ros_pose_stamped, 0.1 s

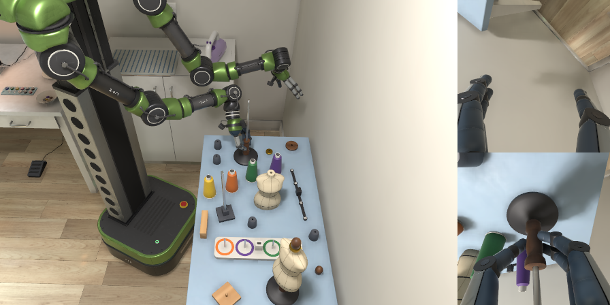R 492 200 855, 42 7 -91, -15 99 0, 15, tips 0 -17 145, 12 14 146, -12 15 146. L 545 576 917, 41 24 -88, -83 51 -24, 126, tips 0 75 145, 12 -74 147, -12 -74 147. Base. Camera 911 -794 1977, -31 60 -74, 89 45 0
right_pose: {position: {x: 0.4916, y: 0.1998, z: 0.8548}, orientation: {x: -0.072, y: 0.974, z: 0.018, w: 0.214}}
right_gripper: {position: 0.0152}
right_thumb: {thumb_x: 0.0000, thumb_y: -0.0174, thumb_z: 0.1447}
right_index: {index_x: 0.0115, index_y: 0.0144, index_z: 0.1458}
right_middle: {middle_x: -0.0115, middle_y: 0.0152, middle_z: 0.1462}
left_pose: {position: {x: 0.5445, y: 0.5761, z: 0.9173}, orientation: {x: -0.497, y: 0.833, z: -0.002, w: 0.242}}
left_gripper: {position: 0.1261}
left_thumb: {thumb_x: 0.0000, thumb_y: 0.0752, thumb_z: 0.1454}
left_index: {index_x: 0.0115, index_y: -0.0741, index_z: 0.1465}
left_middle: {middle_x: -0.0115, middle_y: -0.0741, middle_z: 0.1465}
base: {forward: 0.0000, left: 0.0000, turn_left: 0.000}

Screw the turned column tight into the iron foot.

right_pose: {position: {x: 0.4929, y: 0.2003, z: 0.8566}, orientation: {x: 0.021, y: 0.976, z: -0.008, w: 0.216}}
right_gripper: {position: 0.0009}
right_thumb: {thumb_x: 0.0000, thumb_y: -0.0104, thumb_z: 0.1417}
right_index: {index_x: 0.0115, index_y: 0.0094, index_z: 0.1438}
right_middle: {middle_x: -0.0115, middle_y: 0.0092, middle_z: 0.1442}
left_pose: {position: {x: 0.5453, y: 0.5764, z: 0.9168}, orientation: {x: -0.497, y: 0.833, z: -0.002, w: 0.242}}
base: {forward: 0.0001, left: -0.0001, turn_left: 0.000}
